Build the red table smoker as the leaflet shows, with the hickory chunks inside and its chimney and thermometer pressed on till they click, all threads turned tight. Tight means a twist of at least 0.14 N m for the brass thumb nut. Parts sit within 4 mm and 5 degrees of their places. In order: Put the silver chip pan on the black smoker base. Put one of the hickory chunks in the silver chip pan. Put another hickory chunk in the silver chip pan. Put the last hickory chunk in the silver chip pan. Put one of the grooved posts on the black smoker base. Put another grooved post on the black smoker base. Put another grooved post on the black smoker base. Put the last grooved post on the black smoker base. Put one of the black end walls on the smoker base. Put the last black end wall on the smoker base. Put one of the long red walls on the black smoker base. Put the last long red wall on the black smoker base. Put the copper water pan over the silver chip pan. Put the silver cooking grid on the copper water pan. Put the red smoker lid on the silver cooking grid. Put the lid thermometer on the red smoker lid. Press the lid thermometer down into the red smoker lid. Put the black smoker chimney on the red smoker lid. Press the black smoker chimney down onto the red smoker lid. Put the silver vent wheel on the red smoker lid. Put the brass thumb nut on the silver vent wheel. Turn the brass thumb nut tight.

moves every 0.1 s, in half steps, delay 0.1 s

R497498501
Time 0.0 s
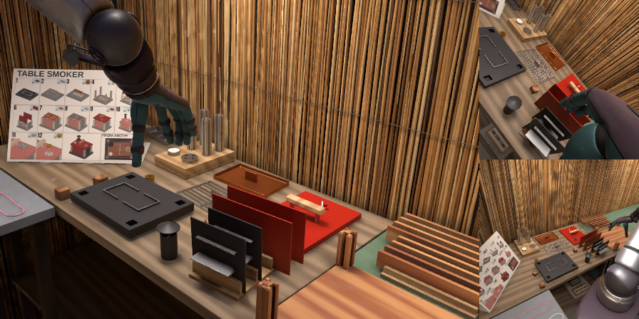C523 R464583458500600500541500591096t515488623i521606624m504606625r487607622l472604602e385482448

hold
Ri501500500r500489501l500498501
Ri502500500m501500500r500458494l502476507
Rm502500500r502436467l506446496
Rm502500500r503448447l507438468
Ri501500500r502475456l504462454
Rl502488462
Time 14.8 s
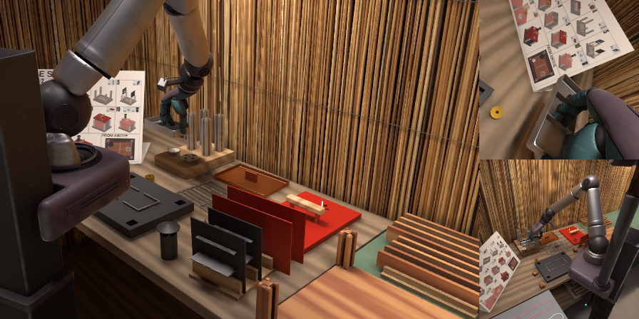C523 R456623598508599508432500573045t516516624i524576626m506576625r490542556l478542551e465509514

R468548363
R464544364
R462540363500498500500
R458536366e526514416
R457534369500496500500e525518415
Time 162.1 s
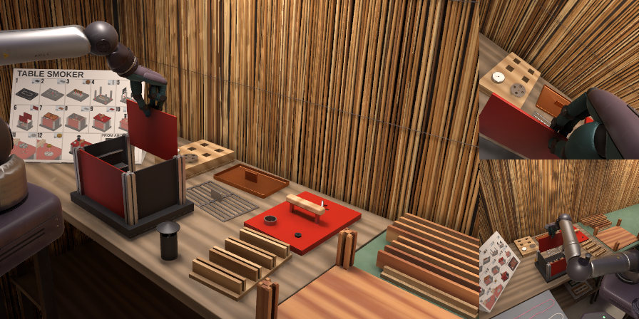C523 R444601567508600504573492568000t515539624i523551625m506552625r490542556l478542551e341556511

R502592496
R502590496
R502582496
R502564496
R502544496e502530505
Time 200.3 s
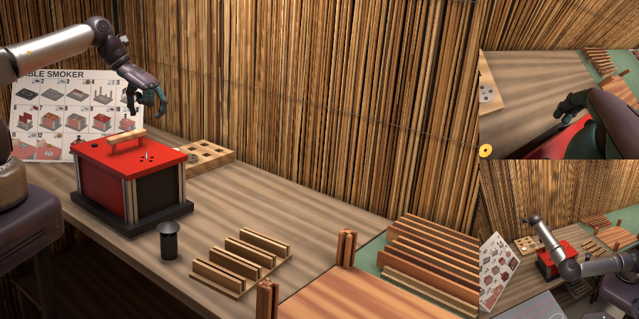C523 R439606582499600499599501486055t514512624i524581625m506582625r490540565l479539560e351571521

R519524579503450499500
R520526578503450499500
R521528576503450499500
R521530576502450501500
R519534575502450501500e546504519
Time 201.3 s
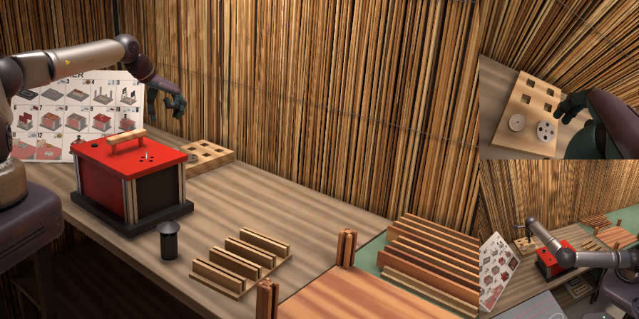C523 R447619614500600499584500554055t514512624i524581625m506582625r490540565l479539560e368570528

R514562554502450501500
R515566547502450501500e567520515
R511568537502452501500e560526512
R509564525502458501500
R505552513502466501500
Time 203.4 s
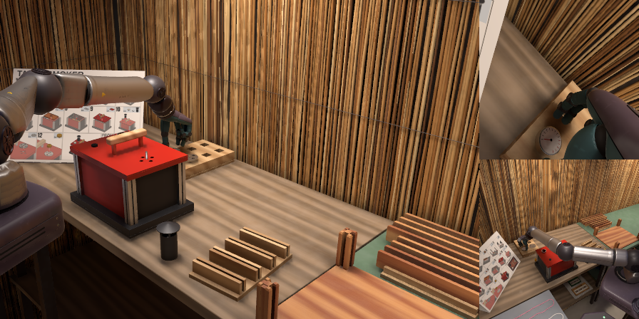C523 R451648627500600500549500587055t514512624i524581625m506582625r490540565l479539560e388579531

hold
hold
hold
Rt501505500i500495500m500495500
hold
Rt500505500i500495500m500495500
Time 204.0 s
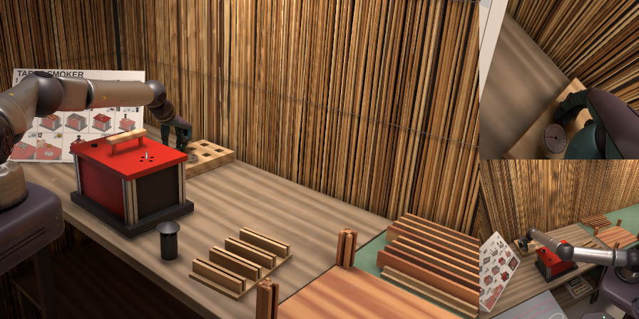C523 R451650626500600499549501587053t515512624i524580625m506581625r490540565l479539560e389580531

Rt500504500i500495500m500495500
Rt500504500i500495500m500495500
Rt500504500m500495500
Rt500504500i500496500m500495500
Rt500504500i500496500m500495500
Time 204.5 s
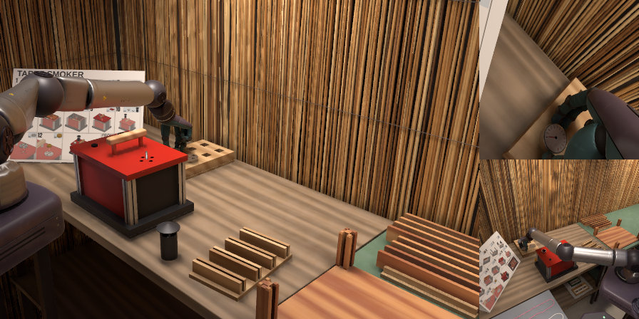C523 R451650626500600499549501587038t515519624i524572625m506572625r490540565l479539560e389580531

Rt500499500i500496500m500501500
Rt500504499i499500500m500499499
Rt501512497i499497499m500496498r500500498l500500498
Rt501518496i499494499m500492498r500500497
R501488498t501513498i499494499m500494499l501500497
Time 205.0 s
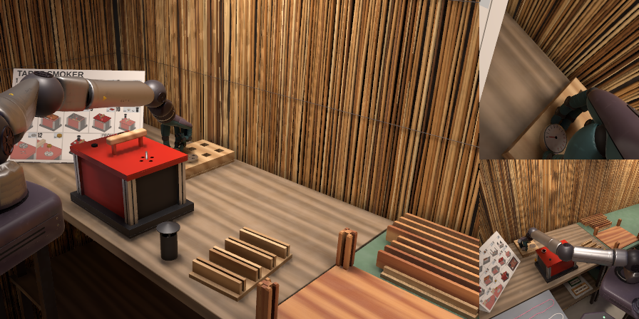C523 R451650626500600499549501587034t515521624i524571625m506570625r490540565l479539559e389580531

R501472498m500493499r500500497
R500444496t501512498i499493499m500493498r500500497l501501497e491480501
R499418493t501513497
R491396481t501514497i499493498r500500497l500500498
R479384461l500500498
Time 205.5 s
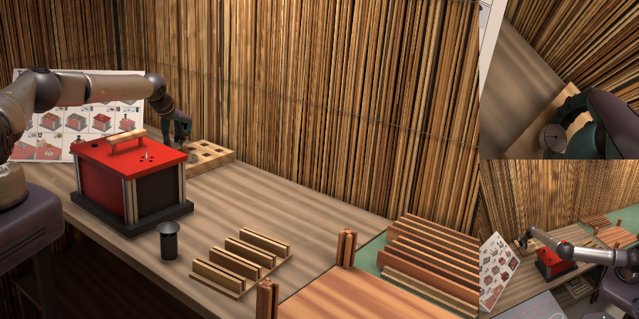C523 R451643626500600500549501587033t515522624i524570626m506570625r491540560l479540555e387577531

R466386440m499493497r500501497l500500498e419424481
R456394423t501515497l500501498
R449406409t501517496i499492498m500492497r499501498
R444416401t501518496r499501499l500501499
R441426393l500501499e399428445
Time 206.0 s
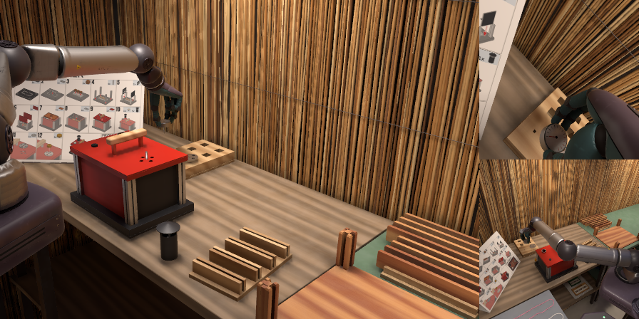C523 R444622616500600500549500587032t515522624i523570625m506569625r490541557l479541552e371561528

R438434390r500502499e402434438
R437440385e405442432
R435446384e408444425
R434452382e413448418
R433460381e415452413
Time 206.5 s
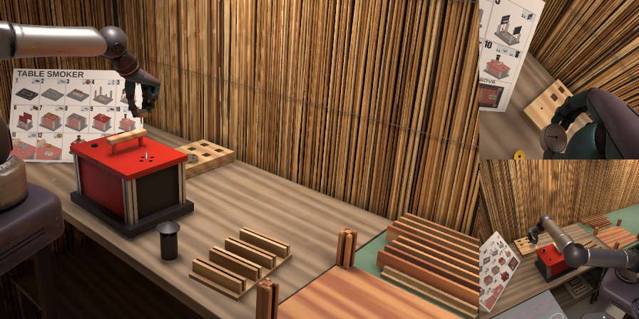C523 R431608595500600500549500587032t515522624i524570625m506570625r490543556l478542551e351547515

R431466378e418458405
R432474377e420464400
R434488382e427474400
R439500390498498499500e436486409
R452514413
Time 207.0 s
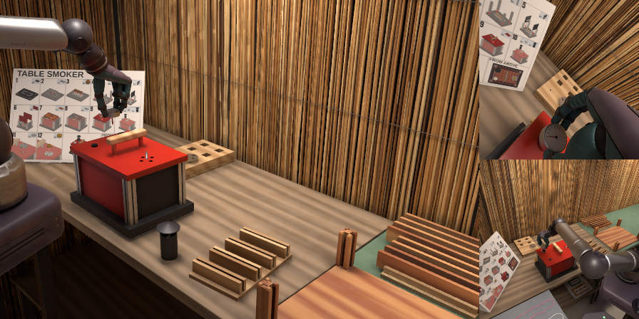C523 R416602572500600500549500587032t515522624i524570625m506570625r490543556l478542551e334539497

R467526439
R482526464
R492518482
hold
hold
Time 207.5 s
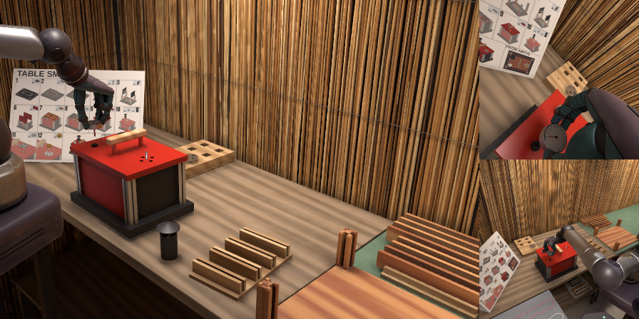C523 R409606560500600500549500587032t515522624i524570625m506570625r490543556l478542551e326538487

R502500496499500502500
hold
hold
hold
R499502497501502498500
R497506497502502496500
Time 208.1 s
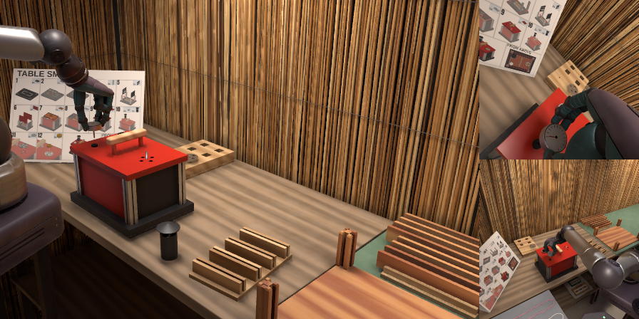C523 R409606560499600499549501587032t515522624i524570625m506570625r490543556l478542551e326538487

R497512497502504496500
R497514497
R499514497
R501514498
R501514498
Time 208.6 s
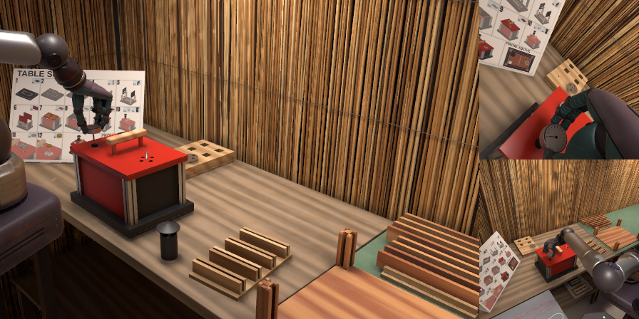C523 R408608560501600500550500586032t515522624i524570625m506570625r490543556l478542551e325540486

R502514496
R502514496
R502514496
R501514498e496514505
R501514498
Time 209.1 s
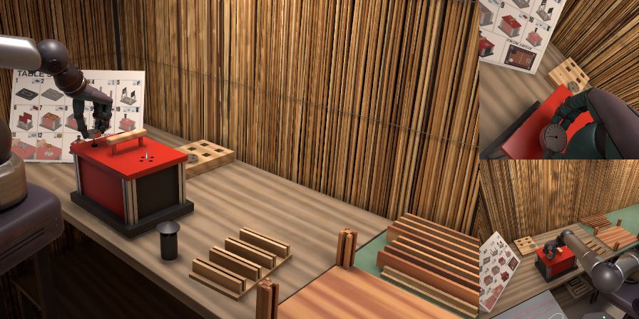C523 R408612560501600500550500586032t515522624i524570625m506570625r490543556l478542551e325541487

R501514498
R502498496
hold
hold
hold
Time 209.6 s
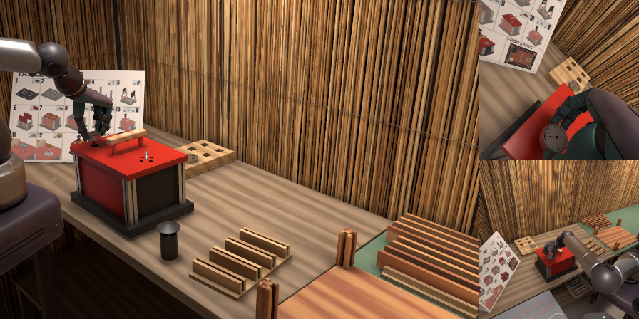C523 R408613560501600500550500586032t515522624i524570625m506569625r490543556l478542551e325542487

R501498498
hold
Rt501514497i500494499m499493498
Rt500505499i500498499m500497499
Rt500499500i500501500m500501500
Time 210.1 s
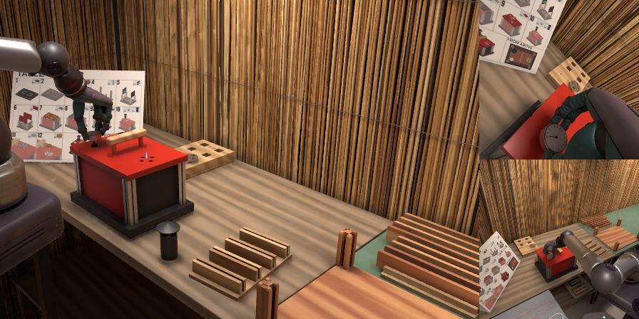C523 R408613560501600500550500586033t515522624i524570625m506570625r490543556l478542551e325542487

R502498496t500497500i499503500m501503500
Rt500496500i500505500m500505500
Rt500492500i500509500m500510500r500499502l500499503
Rm500508500r500498506
Rt500496500r500499504l501498506
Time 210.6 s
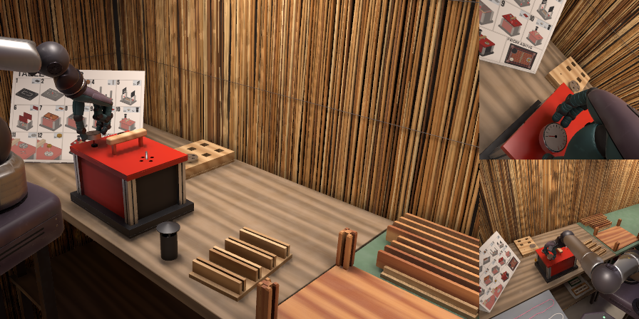C523 R408612560501600500550500586047t515515624i524577625m506578625r490542557l478541553e325542487

Rr500499503
Rr500498504l500500503
Rl500500502
Rr500499503l500500502
Rr500500502
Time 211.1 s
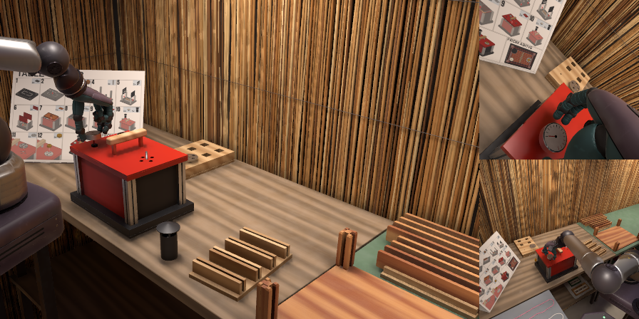C523 R408612560501600500550500586052t514513624i524580625m506580625r490539564l479539558e325542487

hold
Rr500501501
R501492498
R501484498
R501478498
R503476499499500502500
hold
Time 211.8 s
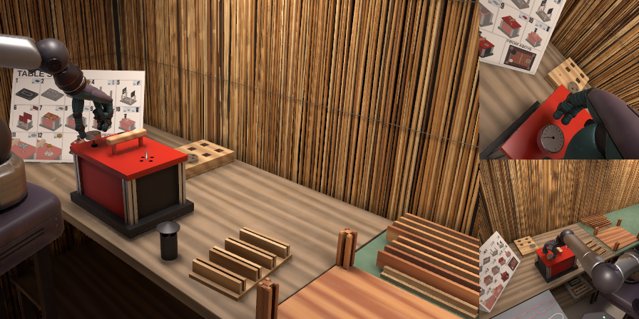C523 R408610560501600500550500586052t514513624i524580625m506580625r490540566l479539559e325541487

hold
hold
hold
Rt501505500i500496500m500496500
Rt501512500i500488500m500489500
Rt500512500m500489500
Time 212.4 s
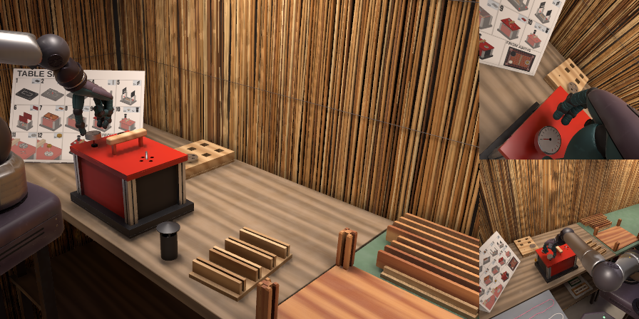C523 R408609560500600499550500586048t515515624i524578625m506579625r490540566l479539559e325540487

Rt500511500i500489500m500489500
Rt500510500i500490500m500489500
Rt500508500i500496500m500496500
Rt500503500i500496500m500496500
Rt500499500i499500500m499500500
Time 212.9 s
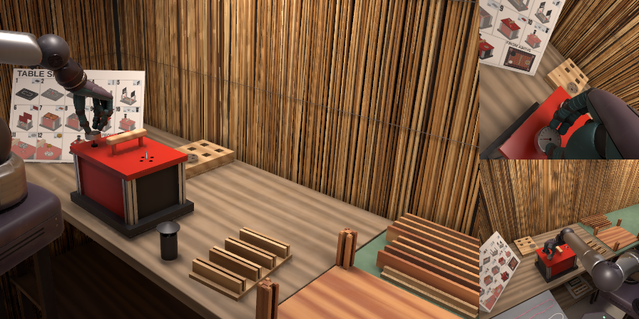C523 R408609560500600499550500586017t515531624i524563625m506563625r490540566l479539559e325540487

Rt501507498i499495499m500495499r500500499l500500499
Rt500502500i500499500m500498500r500500501l500499500
Rt501511497i500495499m500495498r500500499l500500499
Rt499498501i501501501m500501501r500500501l500500501
Rt500508498i499496499m500496499r500500499l501500499
R501502498t499495502i500502501m500502502r500500501l501500501
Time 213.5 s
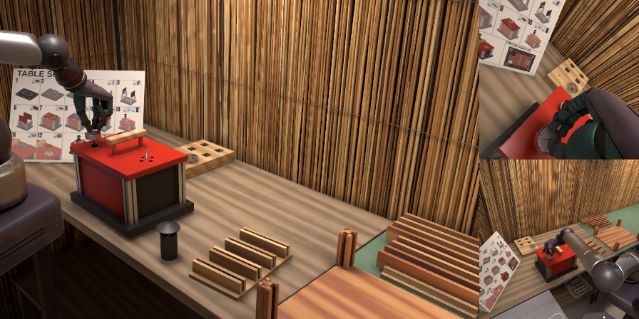C523 R408609560500600499550500586006t516538623i523559625m506559624r490540565l478539559e325540487

R501506498m500501501
R501512498l500500501
R502514496m500501500
R502516496t500498500
R502518496m500502500
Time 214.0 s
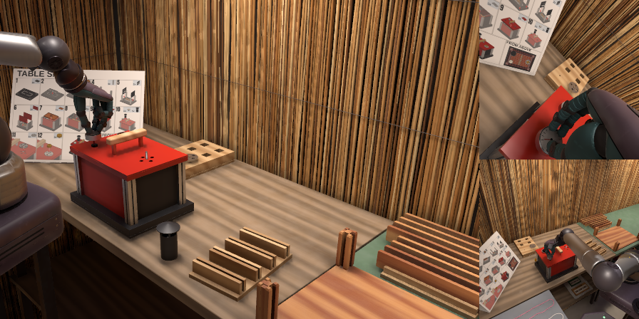C523 R408610560500600500550500586010t515534624i523560625m506559625r490540566l479539560e325540487

R502522496t500498500
R502522496t500498500i501501500
R500520496t500498500m500502501
R500524496
R500528496t500498501
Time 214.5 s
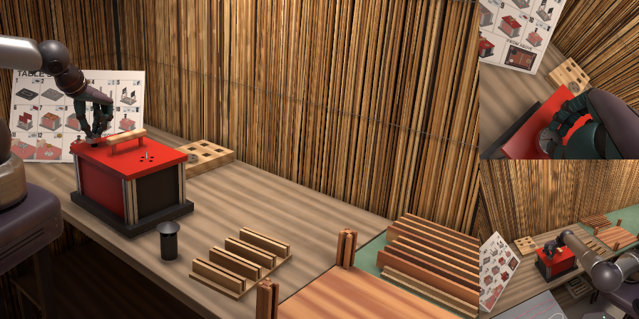C523 R408612560500600500550500586011t515533624i524560625m506560624r490540566l479539560e325540488

R500532496t501502500i500499500m500501501r500500499
R500534496t501509498i499496499m500497499r500500497l500500498e495518507
R500538496t502516495i499493498m500494498e496522509
R502492501500500500500r500500497l501500497e500494496
Rr500500497l501501497e502488494
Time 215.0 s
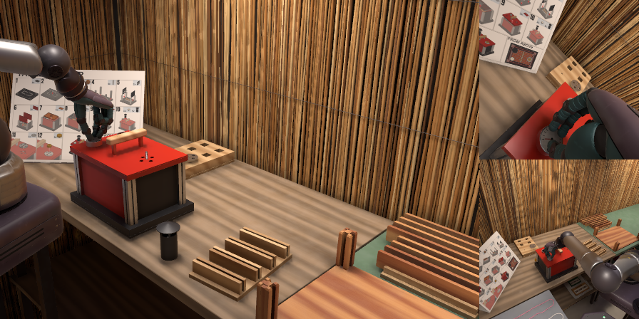C523 R408614560501600500551499586006t515537623i523559625m506558624r490540564l479539558e325542488

Rm500498499
Rr500500497l500500498
Rr500500497l500500498
Rl500500498
R500496496t499478504i501515502m500516503r500500505l500499505
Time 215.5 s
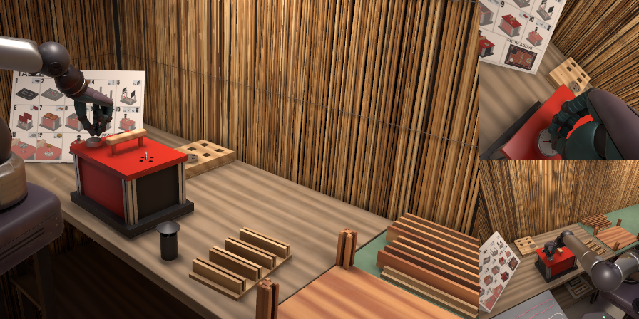C523 R408613560501600500551500586000t516546620i523555624m506554622r491540560l479540555e326540488

R500494494t499466504i501524502m500524503
R500484494t499463503i500530501m500530502
R502468496
R509452489500496500500t500489500r499500501
R528442468499490502500e519458491
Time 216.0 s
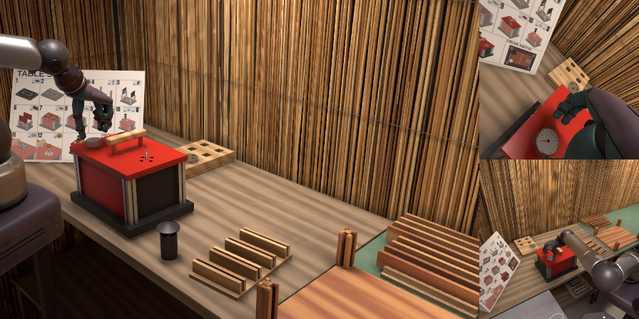C523 R408610560501600500551500586059t515510624i524584625m506584625r491540565l479539559e326539487

R552446442499482502500m500501500e535440495
R574464416499478502500e552430506
R589486401500474500500e568424518
R597506393500472500500e584428533
R598518389500472500500e598434545
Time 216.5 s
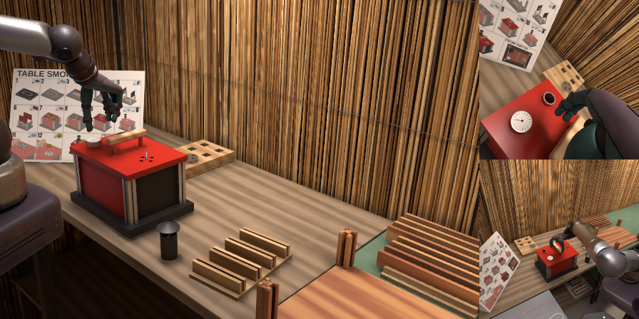C523 R418602548500600500540500591066t515506624i523587625m506587625r490540565l479539559e333527486

R598524389500470500500e613442556
R597530391500470500500e628450562
R595536392500470500500e645460567
R595540392500472500500e660472569
R594546394500472500500e672488571
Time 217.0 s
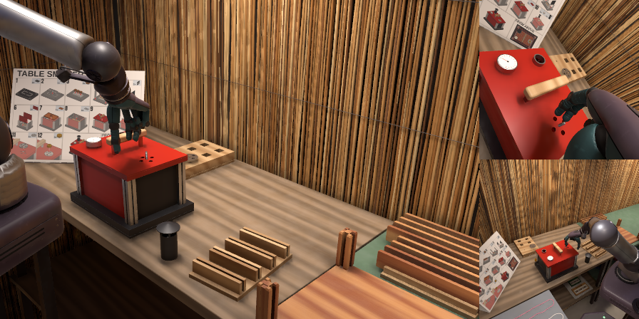C523 R437607526500600499521501598066t515506624i523587625m506587625r490540565l479539559e357516497

R593552396503472499500e683508570
R591562397503470499500e689526566
R583570405502472501500e689544555
R572576415500474500500e675556543
R557574435500478500500e645560532
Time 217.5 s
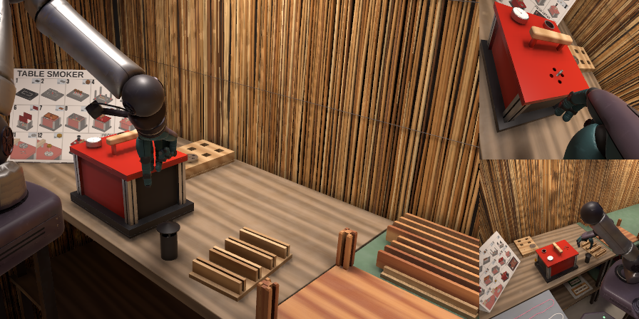C523 R454618505500600500501500600066t515506624i523587625m506587625r490540565l479539559e393517510

R538566455500484500500e606554522
R520550474500488500500e567542515
R508530486
hold
hold
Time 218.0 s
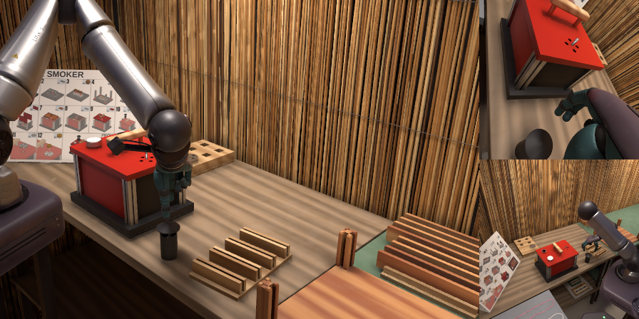C523 R462631496500600500490500599066t515506624i523587625m506587625r490540565l479539559e414527514

hold
hold
R500512500
R500528500
R501548503
R501560503e530544517
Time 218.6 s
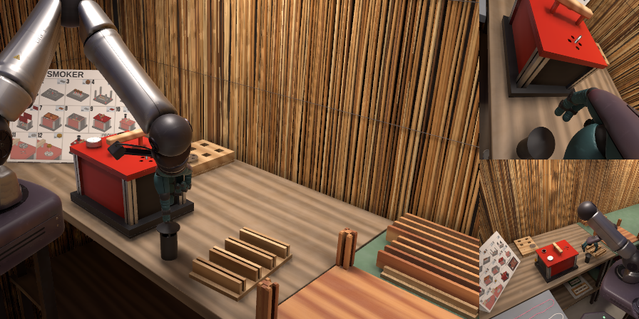C523 R462633496500600500489500599066t515506624i523587625m506587625r490540565l479539559e416529514

R501566503e532552518
R500566500e532552516
R501556498e528544512
R499544497e522534509
R499526497e513522505
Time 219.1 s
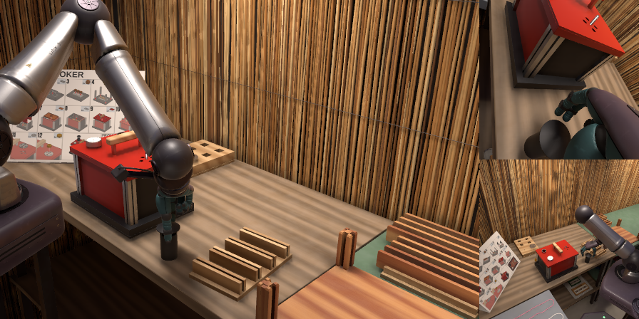C523 R462645497500600500489500599066t515506624i523587625m506587625r490540565l479539559e422538517

hold
R501504498
hold
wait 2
Rt500505500i500494500m500495500
hold
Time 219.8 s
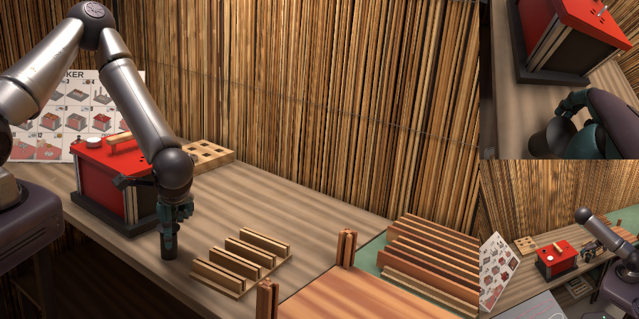C523 R463649497500600500489500599066t515506624i523587625m506587625r490540565l479539559e424540518

Rt500505500i500494500m500495500
Rt500504500i500495500m500495500
Rt500504500i500495500m500495500
Rt500504500i500495500m500495500
Rt500504500i500495500m500495500
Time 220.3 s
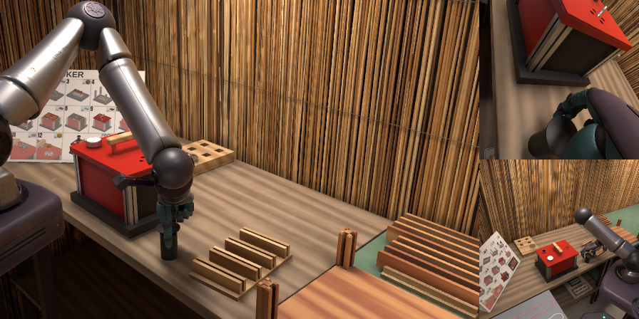C523 R463649497500600500489500599051t515513624i523578625m506579625r490540565l479539559e424540518

Rt500504500i500496500m500495500
Rt500504500i500496500m500495500
Rt500504500i500496500m500495500
Rt500504500i500496500m500495500
Rt500505500i500496500m500495500
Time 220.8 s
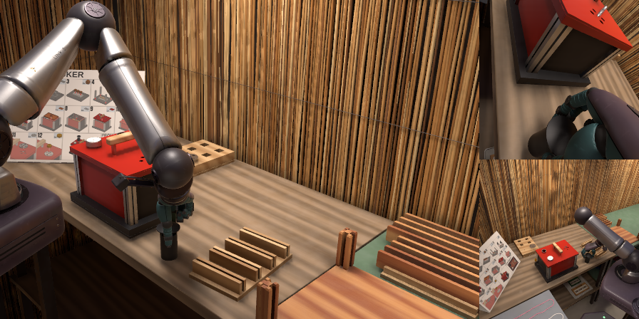C523 R463649497500600500489500599038t515518624i523572625m506572625r490540565l479539559e424540518

Rt500505500i500496500m500495500
Rt500501500i500501500m500499500
Rt500508498i500497499m500497498l500500499
R499500497t501516496i499494498m500493497r500500497l501500498
R499498497t501521495i499490498m500490497l501500497
R499480497502502501500m499490497
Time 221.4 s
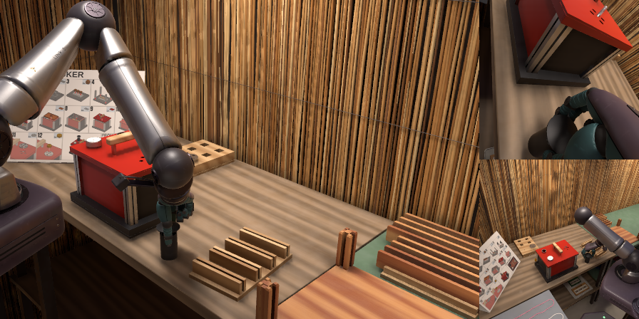C523 R463649497500600500489500599032t515522624i524569625m506569625r490540565l479539559e424540518

R498458499i499490498m499489497r500500497l501501497
R497428503500508500500e457444484
R494404508500512500500r500500497l500500498e435426479
R489384517500516500500m500490496r500501497l500500498e411412469
R485372526500518500500e391404459
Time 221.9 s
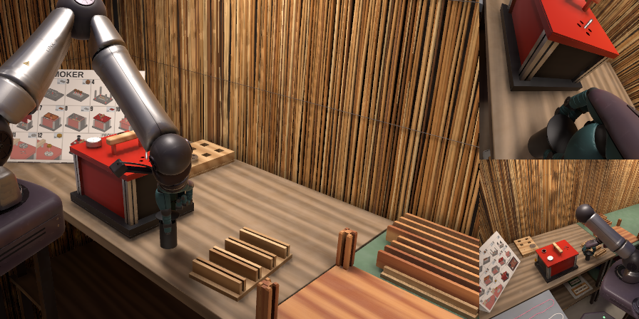C523 R462640498500600500493500600031t515522624i524569625m506568625r490540561l479540555e418533516

R478370538500518500500r500501498l500501498e373406451
R470372550500520500500e362416442
R463380563500520500500r500501498l500501498e354432439
R459386572500520500500e353450437
R455394581500520500500e358470441
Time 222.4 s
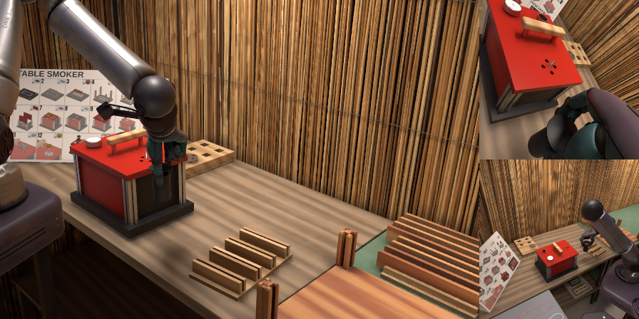C523 R458614506500600500506500600031t515522624i524568625m506568625r490541557l478540552e393515507

R452402590500520500500r500502499l500501499e364488448
R447412597500520500500e372506458
R444420604502520501500e382522466
R439430609502520501500e392534474
R438440613502520501500e404542482
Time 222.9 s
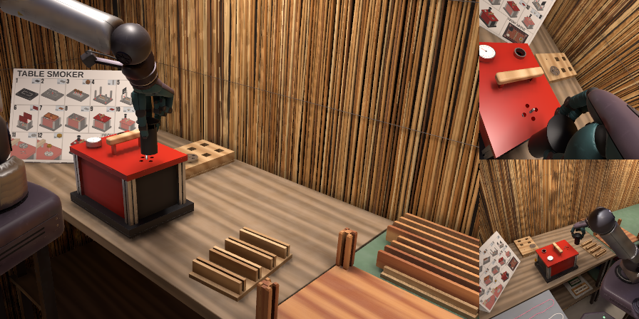C523 R449595525500600499519501598031t515522624i524568625m506568625r490543556l478542551e365512498

R436452617500520500500e415548491
R436462618500520500500e427552498
R435476620500520500500e437558506
R434488622502520501500e445562512
R435508620502520501500e453568519
